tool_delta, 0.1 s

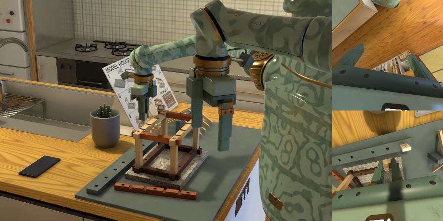R -74 587 1543, 0 100 -1, 40 0 92, 17. L 87 353 837, 0 100 0, 35 0 -94, 110. Base. Camera 732, 0 34 94, 100 -1 0

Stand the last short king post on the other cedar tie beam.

R474502458500499500483 L500500500 B500500500
